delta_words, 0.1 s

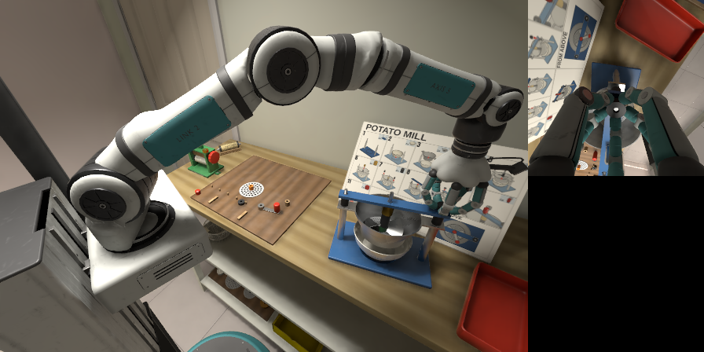R 406 428 443, 0 100 0, -94 0 -33, 23, tips 0 -19 146, 20 -6 146, 11 16 146, -12 15 146, -19 -6 146. Base. Camera 1650, -5 56 83, 100 10 0

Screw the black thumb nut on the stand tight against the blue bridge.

R left 1 up 2 ccw 11 close 1t500499500i501500500m500501500r500501500l499500500 B500500500
